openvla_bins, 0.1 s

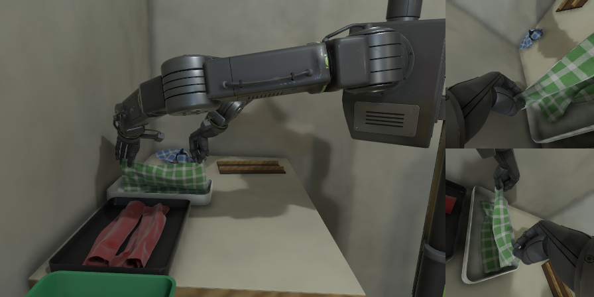R -68 34 944, -2 96 29, -74 -21 64, 0, tips 14 37 103, 17 48 106, 3 44 104, -11 41 103, -23 42 92. L -272 46 942, -26 92 30, 16 35 -92, 0, tips 13 -39 101, 17 -50 105, 4 -50 104, -11 -46 102, -24 -48 92. Base. Camera 373, 2 -97 -24

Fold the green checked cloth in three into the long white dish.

128 122 126 128 126 129 0 128 128 128 128 128 128 128 128 128 128 128 128 128 128 128 128 122 127 129 124 130 0 128 128 128 128 128 128 128 128 128 128 128 128 128 128 128 128 128 128
